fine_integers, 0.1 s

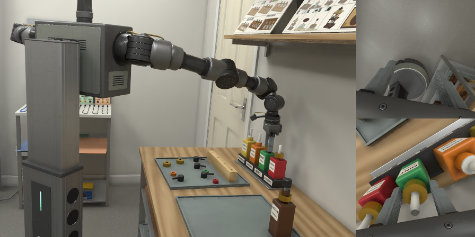R 530 -680 151, 0 0 -100, 90 44 0, 48. L 427 484 234, 0 0 -100, 70 -72 0, 68. Base. Camera -993 -974 598, 87 44 -22, 47 -88 7
53028,-67967,15083,16604,26648,-68,4751,42694,48371,23395,29082,11852,60,6751,0,0,0

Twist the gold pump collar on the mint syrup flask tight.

52959,-68081,15067,11084,29370,-62,4551,42677,48383,23409,29055,11871,49,6751,-1,-1,-2
